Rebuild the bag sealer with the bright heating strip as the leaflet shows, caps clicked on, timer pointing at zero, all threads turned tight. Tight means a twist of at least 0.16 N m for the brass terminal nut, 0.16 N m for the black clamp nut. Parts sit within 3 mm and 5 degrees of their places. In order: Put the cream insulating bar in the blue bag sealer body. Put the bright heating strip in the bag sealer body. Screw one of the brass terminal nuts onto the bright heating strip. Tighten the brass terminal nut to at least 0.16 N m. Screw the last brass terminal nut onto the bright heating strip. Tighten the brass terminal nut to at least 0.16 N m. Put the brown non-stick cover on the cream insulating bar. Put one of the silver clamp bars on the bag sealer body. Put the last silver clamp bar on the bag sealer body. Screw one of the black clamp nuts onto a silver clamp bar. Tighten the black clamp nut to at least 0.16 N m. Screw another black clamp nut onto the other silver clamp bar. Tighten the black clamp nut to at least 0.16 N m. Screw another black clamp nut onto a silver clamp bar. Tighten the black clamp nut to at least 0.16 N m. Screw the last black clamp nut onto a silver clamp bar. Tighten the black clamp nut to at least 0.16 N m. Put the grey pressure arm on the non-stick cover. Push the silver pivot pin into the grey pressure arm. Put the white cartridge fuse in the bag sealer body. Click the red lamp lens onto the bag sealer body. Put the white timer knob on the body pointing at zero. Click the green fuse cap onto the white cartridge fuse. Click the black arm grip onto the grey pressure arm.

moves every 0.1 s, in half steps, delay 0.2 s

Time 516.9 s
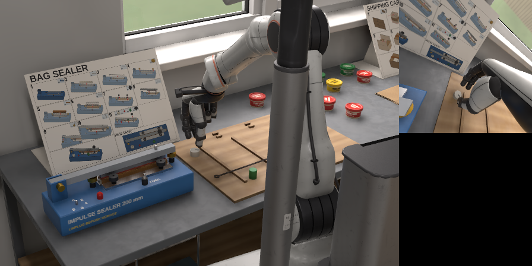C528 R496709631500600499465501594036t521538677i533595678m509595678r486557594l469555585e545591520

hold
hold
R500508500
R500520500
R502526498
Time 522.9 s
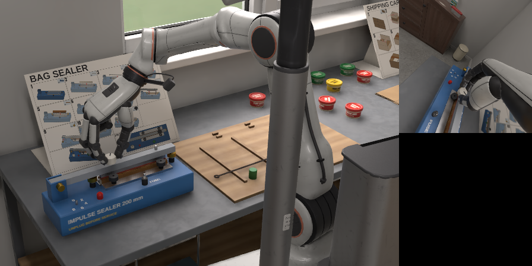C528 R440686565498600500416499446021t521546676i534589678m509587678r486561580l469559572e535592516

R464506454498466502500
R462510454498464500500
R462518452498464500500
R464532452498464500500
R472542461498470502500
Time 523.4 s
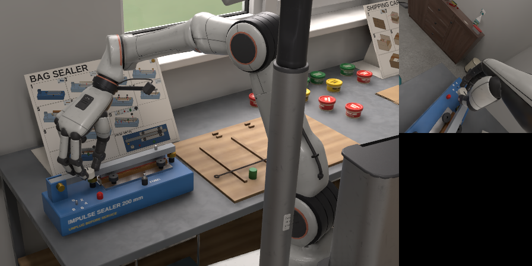C528 R428690550498600499441498419021t521546676i534589678m509587678r486561580l469559572e524596520

R483544479498484502500
R496532490498494502500
R500514496
hold
hold
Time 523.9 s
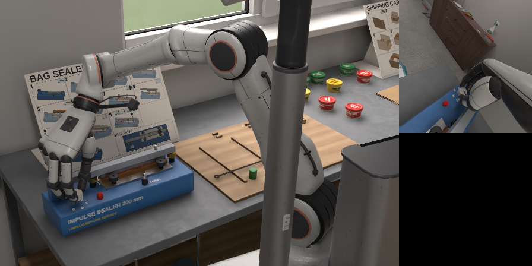C528 R424699546498600498452497413021t521546676i534589678m509587678r486561580l469559572e517601523

R504498500
R504500500500502500500
R502502498502504498500
R502504498
R502506498
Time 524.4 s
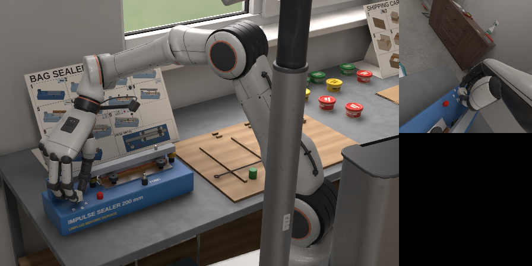C528 R424699546498600498450497413021t521546676i534589678m509587678r486561580l469559572e517600523

R502506500
R502504500
R502502500
hold
hold
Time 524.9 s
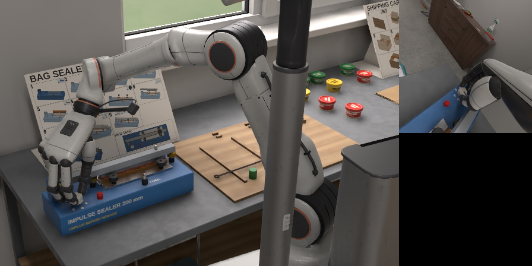C528 R424701546498600499450498414021t521546676i534589678m509587678r486561580l469559572e516601523

hold
R504504500
R504508500
hold
hold
hold
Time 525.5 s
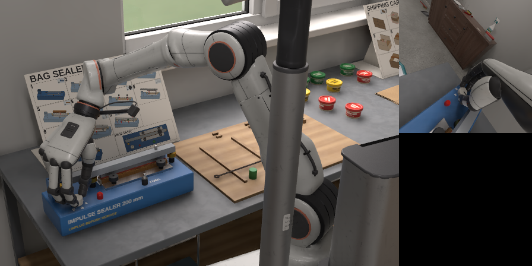C528 R424702546498600499450498414021t521546676i534589678m509587678r486561580l469559572e516601523

R502506498t501524492i498488496m500487495
R502512498t502528490i497485496m500485494
R502514500t502529489i497485495
R504520500
Rt502529490m499485494
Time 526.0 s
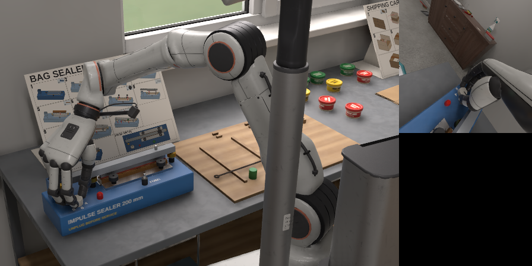C528 R424703546498600499450498414020t521547676i534588677m509587678r486561580l469559572e516601523

hold
Rt504530490i498486496
R504516500
hold
R504510500
R504504500
R504498498
R504492498
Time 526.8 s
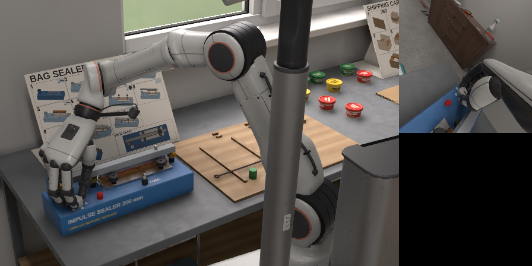C528 R424703546498600499450498414019t521547676i534588678m509587678r486561580l469559572e516601523

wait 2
R504498498
R504500498t502522493i498489497m499488495
Rt501508498i499496499m500496499
Rt500499500i500501500m500501500
Rt500499500i500501500
Rt500499500i500502500m500502500
R502500500t500498500i500502500m500502500
Rt500494500i500506500m500506500r500499502l500499502
Rt501492500i500506500m500507500r500496504l500500504
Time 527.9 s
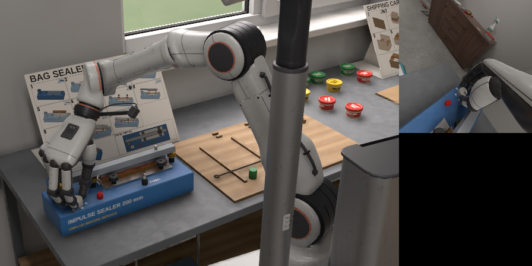C528 R424703546498600499450498414025t521544677i534590678m509590678r486561580l469559572e516601523

Rt501495500i499503500m500505500r500497508l501497507
Rm500501500r500499506l501498504
Rr500500504l501497507
Rr500500503l501499506
Rr500500503l501498504
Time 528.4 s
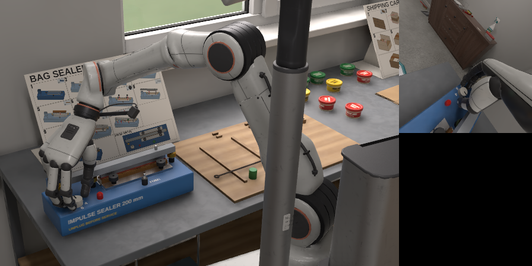C528 R424703546498600499450498414037t522537677i534595678m509596678r486558588l469556579e516601523

Rr500500503l500500502
Rr500500503l500500501
R504494500r500500503
R506474500
R510452504500502500500t500503500i500497500m500496500
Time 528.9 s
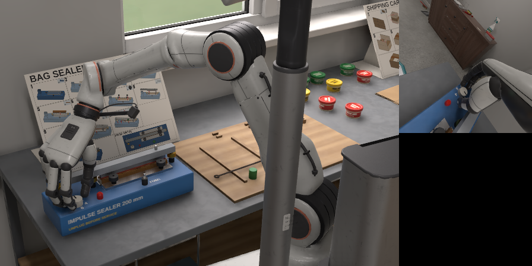C528 R424703546498600499450498414037t522537677i534595678m509595678r486557592l469555585e516601523

R529442515500510500500t500504499i500498499m500497499
R551446524500520500500t501513497i499494498m500493497r500500497l501501497
R559460529500530500500t500501500i500499500m500499500r500500501l501500500
R558478531500534500500t500508499i500496500m500495499r500500499l501500498
R560488535500536498500t501514496i499492499m500492498r499501496l500500497
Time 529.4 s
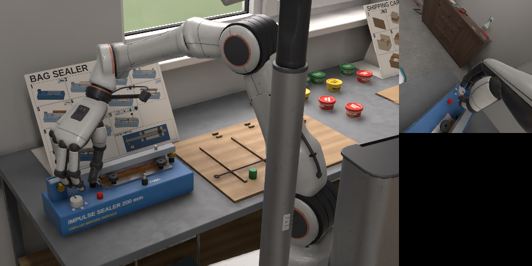C528 R435690551498600499435498424025t522545675i533591677m509590677r486557592l470556584e527595518

R566490541500536498500t500498500i500501500m500501500r499500501l500500501
R566490547502536498500t499491502m500505502
R565490551502536498500r500500503l500500503
R559490553502536498500i501501501r500500501
R557490555502536498500
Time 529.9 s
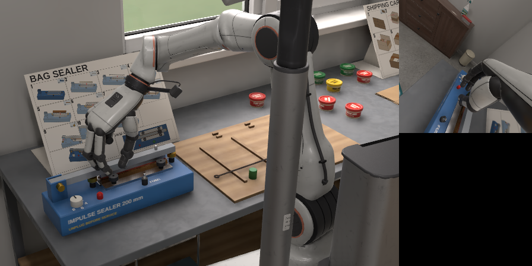C528 R450688562498600499415498447028t521543676i533592677m509591678r486557593l470556584e541590512

R555490557500536500500
R553490557500536500500
R547492556502536498500
R545492552502536498500
R547492552502530498500
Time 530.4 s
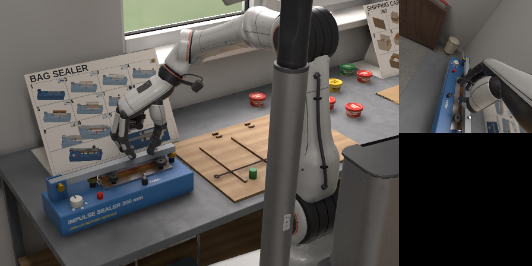C528 R465686579498600499402498483029t521541676i534591678m509591678r486557593l469556585e548589507

R553490556502526498500
R563494557502528498500
R571500557502530498500
R573508555502532498500
R575514550502536498500
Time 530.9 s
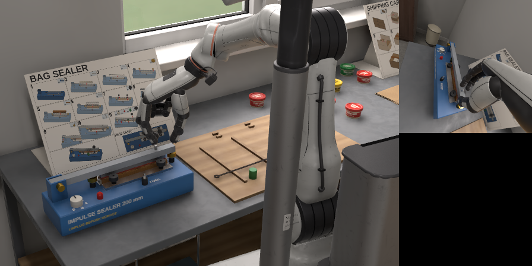C528 R479685592498600499400498508029t521541676i534591678m509591678r486557593l469556585e551588505

R576518542502534498500
R580522534502530498500
R579526518502526498500
R578528504500524498500
R578528494500526496500
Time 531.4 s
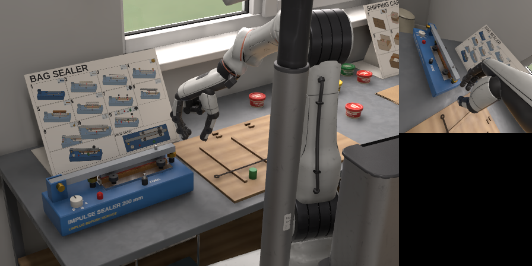C528 R500690603498600500407498537029t521541676i534591678m509591678r486557593l469556585e553588502

R582530492500532496500
R588532490502536498500
R593534487502538498500
R593536487500536496500
R586538488500532496500
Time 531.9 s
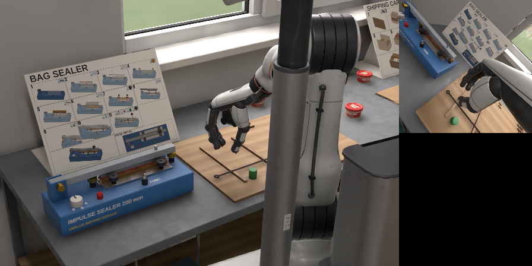C528 R523699601498600500423498564029t521541676i534591678m509591678r486557594l469556585e554588492

R560538491500522496500
R534536494500510496500
R514522499
R504508500
hold
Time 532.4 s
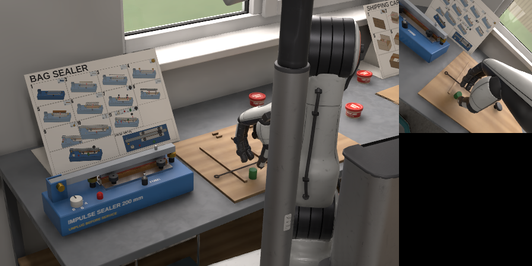C528 R537708599499600500435500576029t521541676i534591678m509591678r486557594l469556585e554588492

hold
hold
hold
R498500500
hold
hold
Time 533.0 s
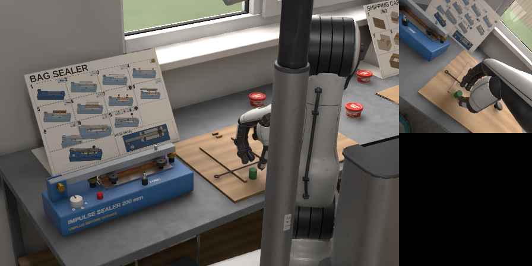C528 R537708599500600500435500576029t521541676i534591678m509591678r486557594l469556585e554588492

hold
R500514498
R500530500
R500536500
R500530500
R500516498
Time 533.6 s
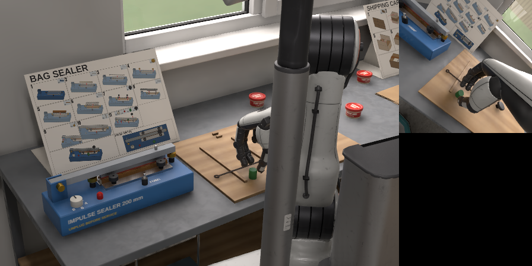C528 R537712600500600500435500576029t521541676i534591678m509591678r486557594l469556585e554588495

hold
hold
Rt500503500i500497500m500497500
Rt500505500i500494500m500495500
Rt500505500m500495500
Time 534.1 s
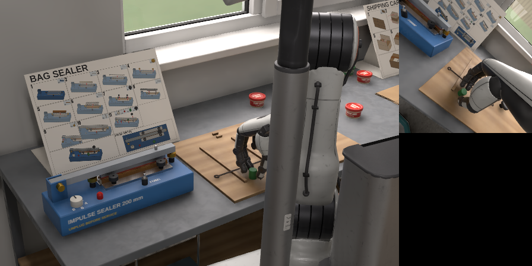C528 R536715599500600500435500576028t521542676i534591678m509591678r486557594l469556585e554588497

Rt500504500i500494500m500494500
Rt500504500i500494500m500495500
Rt500504500i499494500m500494500
Rt500499500i499500500m500494500
Rt501505499i499497499m500498499
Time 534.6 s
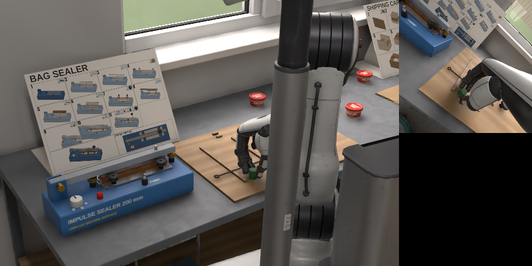C528 R536715599500600500435500576016t521546677i534583679m509583678r486557594l469556585e554588497

Rt501512496i499494497m500497497r500501497l501500497
Rt501515496i499493498m500497497r500500496l501501496
R500498500r500500496
R500482500i498492498m500494498r500500496l501501496
R500464500r500500496
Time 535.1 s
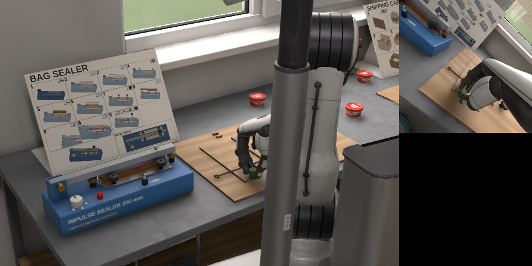C528 R536715599500600500435500576013t522548676i534583679m509582678r486557590l470557581e554588497

R502458500i498491497r500501496l501501497
R500464498i499492497r500501496l500501497
R500478500t501514496i499491497r500501496l500501497
Rt500512497i499492498r500501496l500501497
R500500500498500500500r500501496l500501497
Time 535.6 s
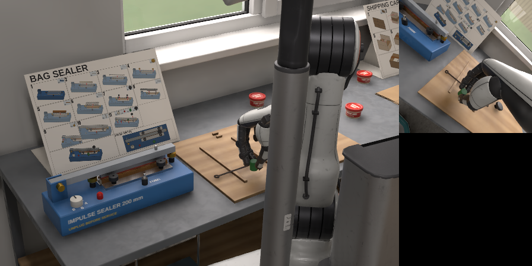C528 R536707599500600500435500576013t522548676i534582678m509582678r486558584l470558576e554588490

Rl500501497
Ri498493497r499502498
R498498500
R478490503500492502500
R456480508500482502500
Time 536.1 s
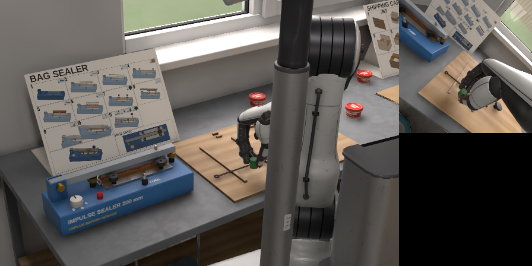C528 R536707599500600499435500576013t521548677i534581679m509581678r486560580l469559572e554588491

R432472511500474502500
R418464512500466502500t501515496i498492498r500501499
R412462508500464502500t501516495i498492497m499494497
R412460502500464504500t501518495i498490497m499493497
R409460490498464504500
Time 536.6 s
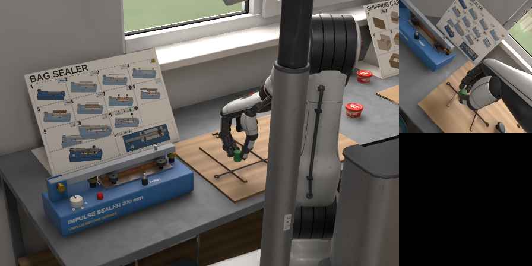C528 R518699602500600499418500557012t521548677i534582679m509582678r486561579l469559572e554588496

R409460482498464504500
R417462478498466506500
R429466475498468506500
R433470471498472504500
R432474469498474504500
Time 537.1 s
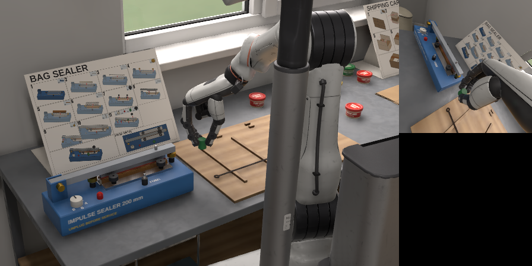C528 R495689597498600498404499528012t521549677i534582679m508582678r486561579l469559572e553588501

R432478465498472504500
R432480461498468504500
R438488457498470504500
R446498453498474504500
R455508448498472504500
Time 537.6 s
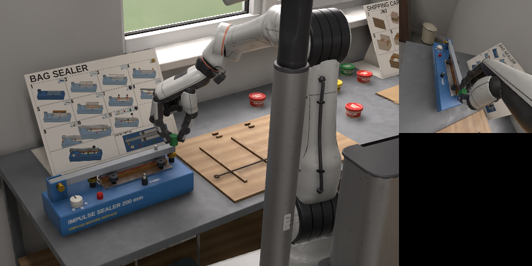C528 R476684588498600497400498500012t521549677i534582679m508582678r486561579l469559572e550588505

R463514446496466502500
R467520442496464502500
R467524442496466504500
R476528455496476502500
R489530475498490502500
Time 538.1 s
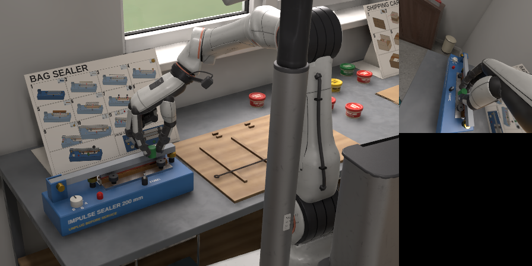C528 R465688572498600495405496470012t521549677i534582679m508582678r486561579l469559572e547589508

R497520488498496502500
hold
R502500500
hold
hold
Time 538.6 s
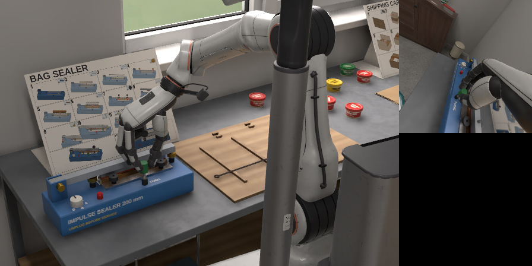C528 R463692569498600493406495465012t521549677i534582679m508582678r486561579l469559572e545589510

R502498500
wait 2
R504498500
hold
R502498500
hold
R502504500
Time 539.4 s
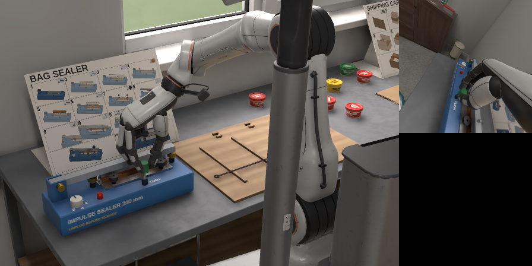C528 R464692569497600493406495465012t521549677i534582679m508582678r486561579l469559572e545589510

R502512498502500498500
R502518498t500514496i498491497m500494498
R500518498t499511496i498493497m500496498
R502516500
R502510500
R502504500t501512497
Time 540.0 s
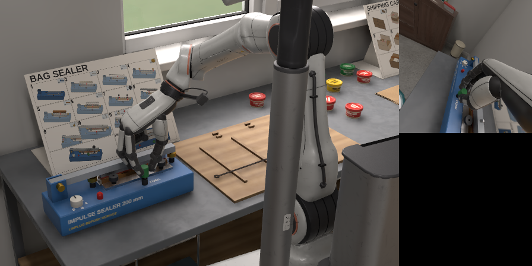C528 R464696569499600494406497465012t520548676i534581678m508582678r486561579l469559572e544590511

R500500500
R500500500
hold
hold
R502498496
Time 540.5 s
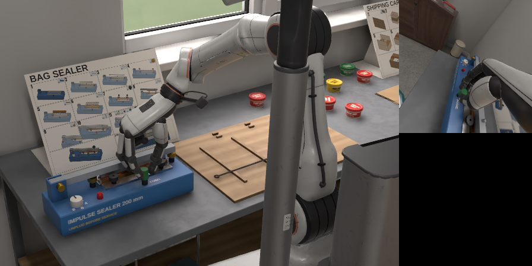C528 R463698569499600494406497465012t520548676i534581678m508582678r486561579l469559572e544590512

hold
R504500498
hold
hold
R502498502
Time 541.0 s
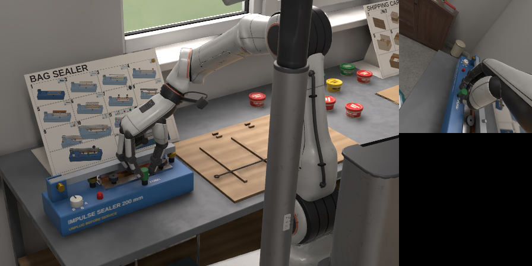C528 R464698569499600494406497465012t520548676i534581678m508582678r486561579l469559572e544590512

hold
hold
R500500500
hold
hold
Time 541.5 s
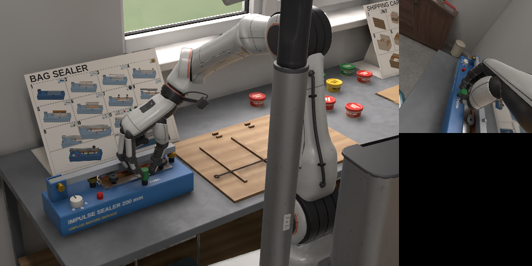C528 R464698569498600494406496465012t520548676i534581678m508582678r486561579l469559572e544590512

R502500498
hold
hold
R502500500
hold
hold
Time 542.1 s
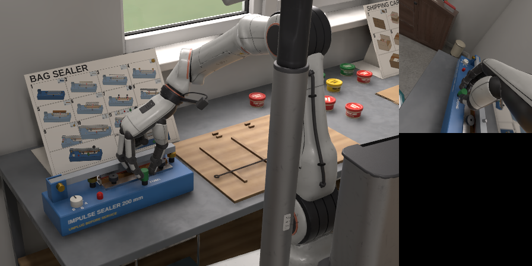C528 R464698569498600494406497465012t520548676i534581678m508582678r486561579l469559572e544590512

hold
R502500500
R502504500
hold
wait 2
R502504500t503518494i498490497m500492497r500500501
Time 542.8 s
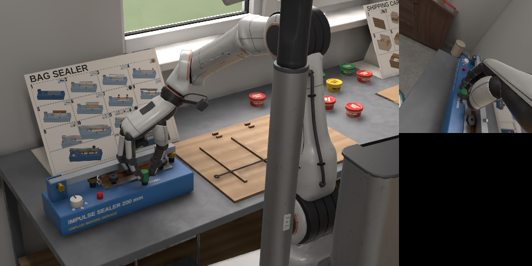C528 R464699569498600494406497465012t520548676i534581678m508582678r486561579l469559572e544590512

R502512498t503521493i498489496m500491496
R502516498t503523492i498488496m500490496r500501500
R502520498t503525491i497486495m500489495
R502518500500500498500t503528490i496485495m500488495
Rt503529489i496485494m499486494
R502518498
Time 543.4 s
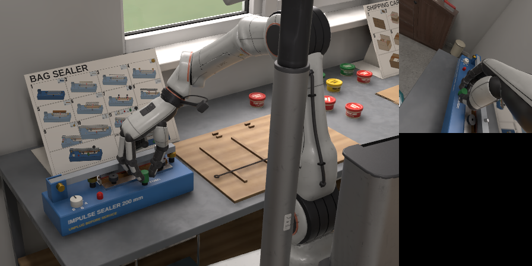C528 R464700569498600494406496465010t521550676i534581678m509581677r486561580l469559572e544590513

hold
R502516500
R502510500
R502504500
R502498500
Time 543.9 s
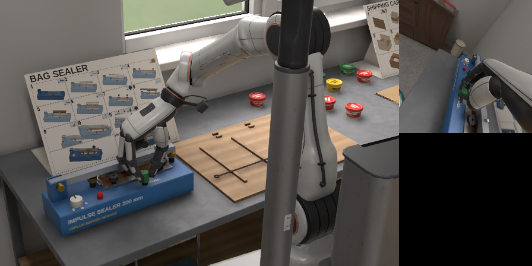C528 R464700569498600494406497465010t521550676i534581678m508581677r486561580l469559572e544590513

R502492500
R502492500
R500492500
hold
hold
R502492500t501515495i498492497m500493497
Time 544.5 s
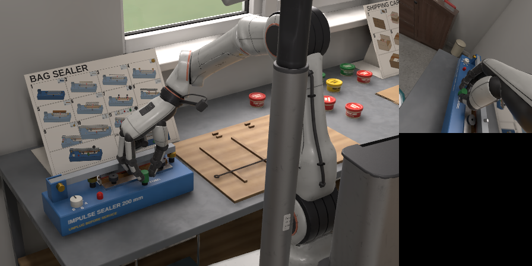C528 R464699569499600494406497465011t521549676i534581678m508581678r486561580l469559572e544590512

Rt499500500i500499500m500499500
Rt500499500i500501500m500501500
Rt500499500i500501500m500502500
Rt500499499i500502499m500502499
Rt500498499i500502499m500502499
Rt500493500i500508500m500508500r500497504l501498504
Ri499509500m500508500r500498504l500498504
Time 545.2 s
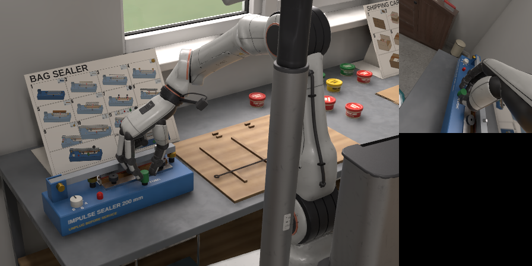C528 R464699569499600494406497465018t521546676i535585678m508584677r486561580l469559572e544590512

Rt500497501i499506501r500497510l501497508
Ri499501500m501502500l500499505
Ri500499500r500500505
Rr500500503l501500502
Rr500500503l501500502
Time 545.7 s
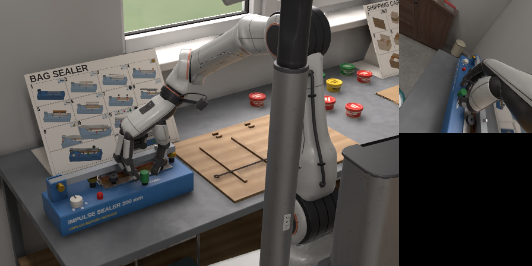C528 R464699569499600494406497465030t521541677i534592678m509592677r486558590l469556580e544590512

Rl501500502
Rr500499502l500500503
R502486502
R504464506
R515448525500508500500t500495500i500506500m500505500l501499501
R531446557500518500500t500493500i500507500m500507500
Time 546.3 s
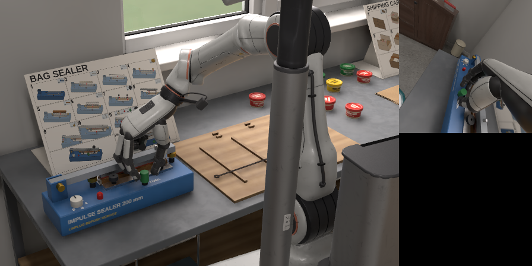C528 R464695570499600494406497465030t521541677i534592678m509592678r486557593l469556584e545590511

R544454580500524500500
R552466590502528500500
R564480583502526498500
R578496574502524498500
R589506566502526498500
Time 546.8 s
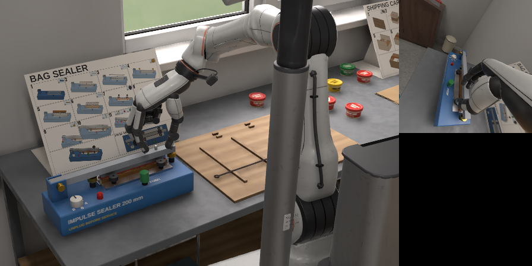C528 R474685587498600495401497484043t521534677i534598678m509599678r486557594l470555585e547589512

R593514554502528498500
R594516547502528498500
R596518547504528498500
R599520549504530496500
R601520549502530496500
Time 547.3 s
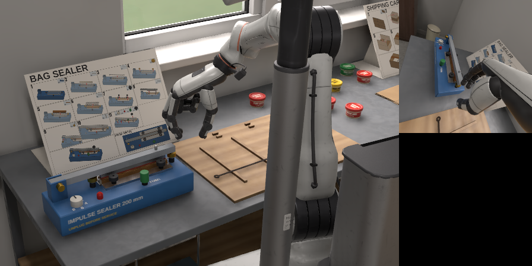C528 R500688605496600496401497511044t521534677i534599678m509599678r486557594l470555585e552589513

R600520547502528496500
R600522547502530496500
R598522545502530496500
R598522547502530496500
R599520549502530496500
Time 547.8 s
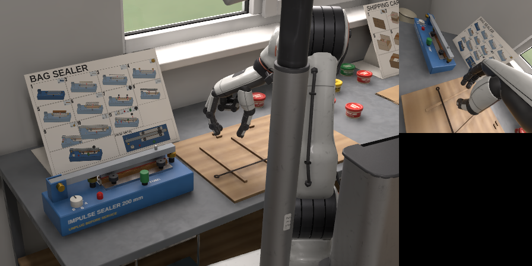C528 R525693617497600497407498536044t521534677i534599678m509599678r486557594l470555585e556590517

R599522553502530496500
R595522555504530496500
R591520558504530496500
R589520560502532496500
R587522560502532496500
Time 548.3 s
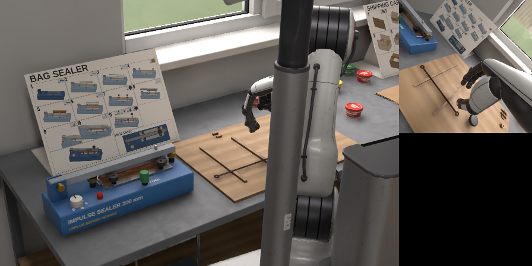C528 R551699631498600499421499561044t521534677i534599678m509599678r486557594l470555585e562593526

R570526549502524496500
R544532530504514496500
R521526515
R506512504
R500502498502500498500
